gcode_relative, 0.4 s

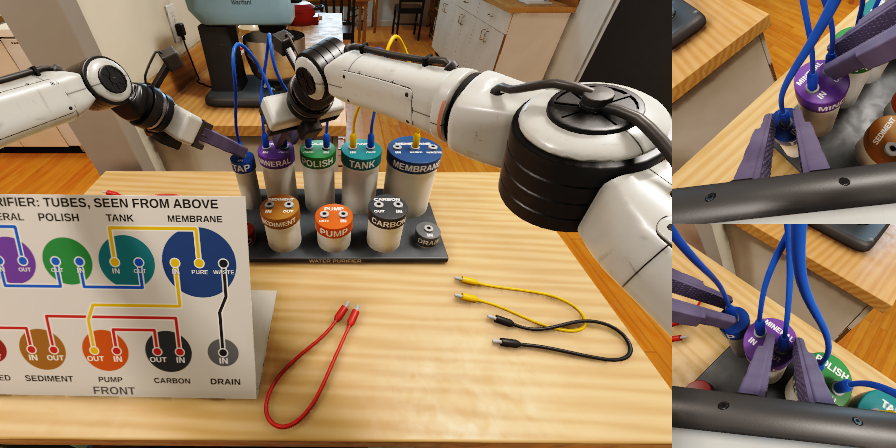R 746 105 195, 61 35 -71, 50 -87 0, 25. L 744 213 176, 57 -44 -70, -64 -76 -4, 24. Base. Head 0 43. Camera 153 0 509, 73 0 -68, 0 -100 0

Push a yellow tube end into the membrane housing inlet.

T1 G91 G1 X-6.7 Y-3.8 Z2.9
T2 G91 G1 X-6.2 Y4.4 Z2.6
